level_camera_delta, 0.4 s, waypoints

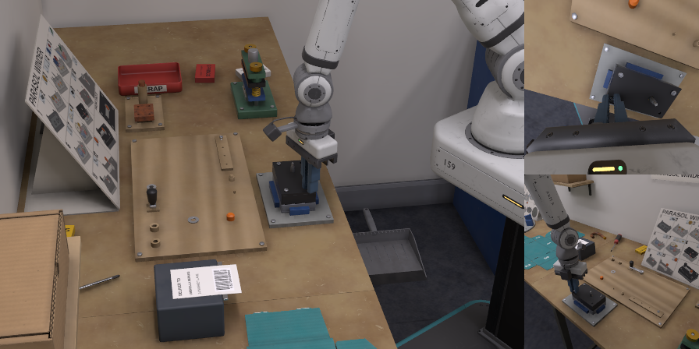R 99 962 1452, 1 100 0, -53 0 85, 8. Base. Camera 1020, 0 54 84, 100 0 0

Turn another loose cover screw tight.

R500501500500535500515 B500500500
